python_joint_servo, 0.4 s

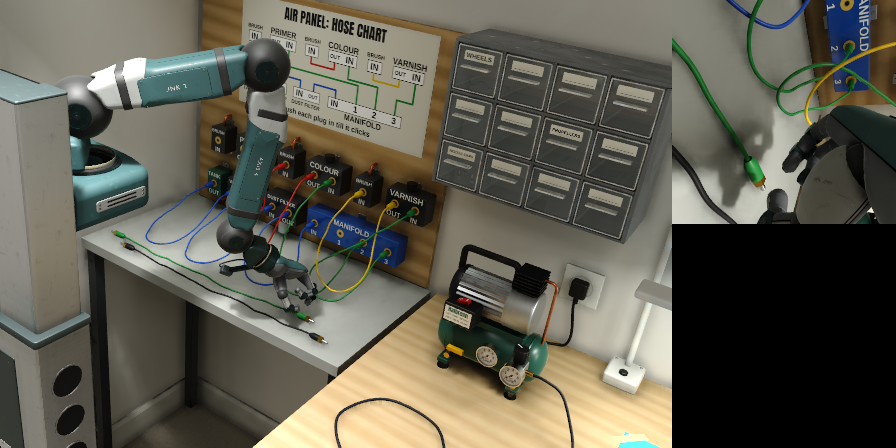R joints 43 68 124 -62 -51, 373 -319 34, -5 -59 -80, 100 -9 0, 10, tips 17 29 106, 18 65 108, 6 43 74. Torso joints 770. Camera -746 -1068 897, 77 47 -43, 56 -82 10
arm.servo_j([0.758, 1.188, 2.170, -1.089, -0.889])
arm.gripper.move(0.010)
arm.move_thumb(0.017, 0.029, 0.106)
arm.move_index(0.018, 0.065, 0.108)
arm.move_middle(0.006, 0.043, 0.074)
torso.move(0.770)

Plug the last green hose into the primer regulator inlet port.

arm.servo_j([0.743, 1.269, 2.082, -1.051, -0.842])
arm.move_index(0.017, 0.065, 0.108)
